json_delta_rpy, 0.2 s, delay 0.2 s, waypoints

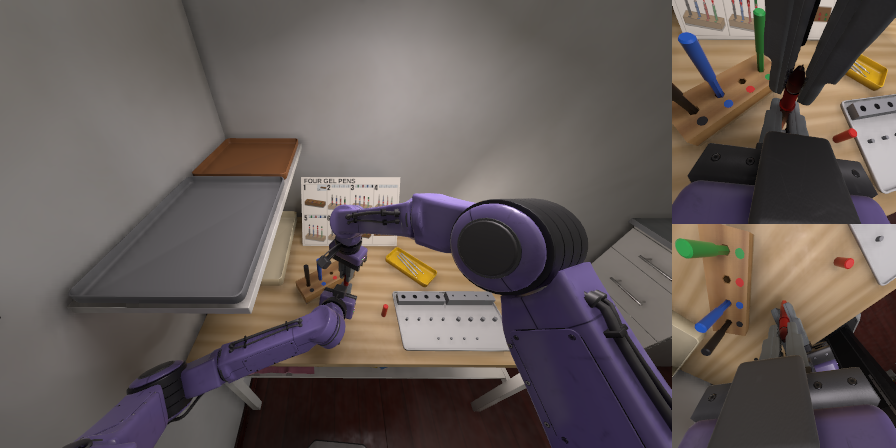R 544 3 942, 0 0 -100, -51 -86 0, 11. L 545 3 871, 84 -22 -50, -25 -97 0, 11. Base. Camera 134 6 1492, 76 5 -65, 7 -100 0

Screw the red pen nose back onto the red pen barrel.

{"right": {"position": {"x": -0.3, "y": -0.2, "z": -0.6}, "rotation": {"roll": 0.0, "pitch": 0.0, "yaw": -8.0}, "grip": 0.20}, "left": {"position": {"x": 0.1, "y": -0.2, "z": 0.3}, "rotation": {"roll": 0.1, "pitch": -0.1, "yaw": 0.0}, "grip": 0.01}, "base": {"forward": 0.1, "left": 0.1, "turn_left": 0.0}}
